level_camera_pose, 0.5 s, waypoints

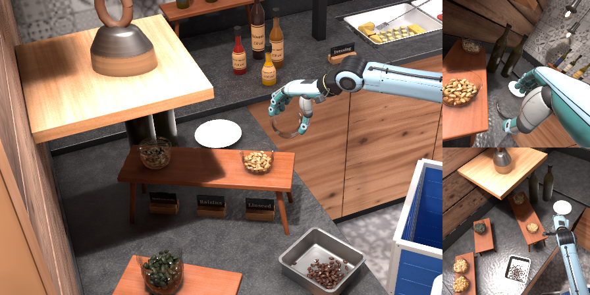R 126 1001 1437, -25 97 6, -73 -23 65, 83, tips 18 7 148, 25 109 149, 5 105 149, -15 102 145, -33 104 130. Camera 1275, -4 60 80, 100 7 0
R531750609475597506427477565083t500500500i500500500m500500500r500500500l500500500

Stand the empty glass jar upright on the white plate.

R503765656448584484469499595068t501531497i499482500m500488499
